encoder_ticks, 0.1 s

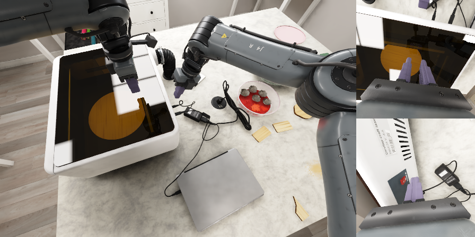R joints 107 10 -115 65 -59 41 -43, 589 -8 162, -11 37 -92, 28 -88 -38, 0. L joints 133 16 -126 86 -72 42 -100, 540 139 282, 0 0 -100, -96 -29 0, 24. Torso joints 600. Base. Camera 223 -2 653, 45 -1 -89, -3 -100 0
3263,2160,738,2786,1377,2519,1553,0,3557,2232,610,3022,1233,2525,906,24,600,0,0,2048

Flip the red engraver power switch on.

3259,2148,746,2782,1377,2517,1564,0,3557,2232,610,3022,1233,2525,906,24,600,0,0,2048
